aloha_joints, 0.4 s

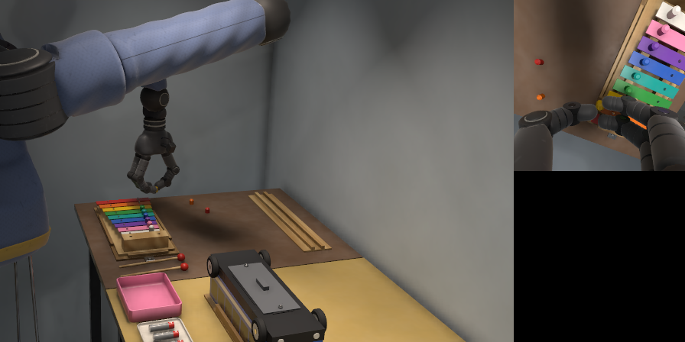R joints 104 9 -113 104 -67 8 13, 669 104 75, 1 0 -100, -99 15 -1, 3, tips 0 -15 158, 15 13 160, -15 9 159. Torso joints 651. Base. Camera -525 -1239 719, 74 60 -31, 65 -76 6
[1.809, 0.159, -1.967, 1.823, -1.174, 0.132, 0.221, 0.02, 0.000, -0.015, 0.158, 0.015, 0.013, 0.160, -0.015, 0.009, 0.159, 0.651, 0.000, 0.000, 0.000]

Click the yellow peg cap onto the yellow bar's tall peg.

[1.795, 0.138, -1.951, 1.881, -1.177, 0.108, 0.297, 0.00, 0.000, -0.013, 0.157, 0.015, 0.010, 0.158, -0.015, 0.009, 0.158, 0.652, 0.000, 0.000, 0.000]
